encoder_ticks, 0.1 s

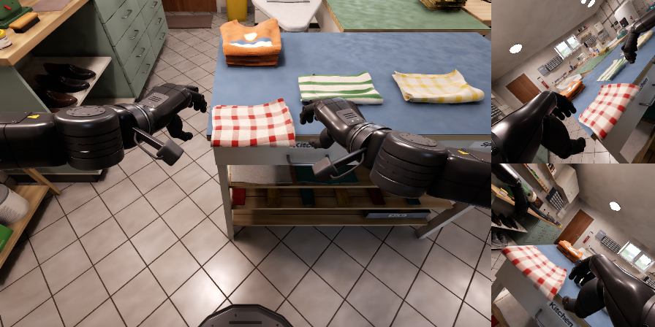R joints 83 61 -84 135 16 -59 76, 493 -140 953, 51 16 -85, 81 26 53, 34, tips 15 23 124, 22 71 125, 4 71 125, -12 72 122, -28 73 109. L joints 112 55 -112 130 21 -47 85, 507 110 968, 45 -21 -87, -78 37 -50, 50, tips 15 -14 124, 21 -79 125, 4 -79 125, -13 -80 122, -28 -81 109. Torso joints 227. Base. Head 0 46. Camera 123 0 1307, 62 0 -79, 0 -100 0
2991,2737,1087,3587,2232,1373,2918,34,15,23,124,22,71,125,4,71,125,-12,72,122,-28,73,109,3317,2671,777,3526,2290,1514,3020,50,15,-14,124,21,-79,125,4,-79,125,-13,-80,122,-28,-81,109,227,0,0,2048,2047,2569

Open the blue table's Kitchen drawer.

2936,2744,1082,3593,2135,1369,2958,33,15,23,124,22,71,125,4,70,125,-12,72,122,-28,72,109,3319,2671,777,3527,2293,1513,3019,50,15,-14,124,21,-79,125,4,-79,125,-13,-80,122,-28,-82,109,227,0,0,2048,2047,2569
